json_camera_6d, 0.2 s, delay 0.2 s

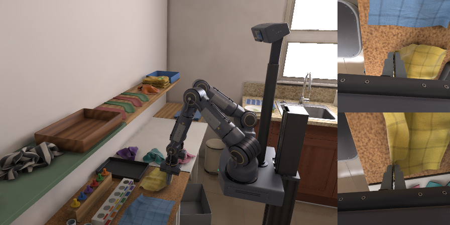R 38 343 1588, -12 93 36, -95 -21 22, 3. L -3 398 1420, -13 92 36, -95 -22 21, 2. Base. Camera 1670, 1 -94 -33
{"right": {"position": [0.038, 0.343, 1.588], "rotation": [-0.280, 0.313, -0.908, -0.952, -0.213, 0.221], "gripper": 0.003}, "left": {"position": [-0.003, 0.398, 1.420], "rotation": [-0.275, 0.314, -0.909, -0.953, -0.217, 0.213], "gripper": 0.002}, "base": [0.000, 0.000, 0.000]}

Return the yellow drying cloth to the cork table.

{"right": {"position": [0.068, 0.371, 1.589], "rotation": [-0.279, 0.312, -0.908, -0.956, -0.174, 0.234], "gripper": 0.006}, "left": {"position": [0.029, 0.429, 1.421], "rotation": [-0.276, 0.311, -0.910, -0.958, -0.170, 0.232], "gripper": 0.000}, "base": [0.000, 0.000, 0.000]}
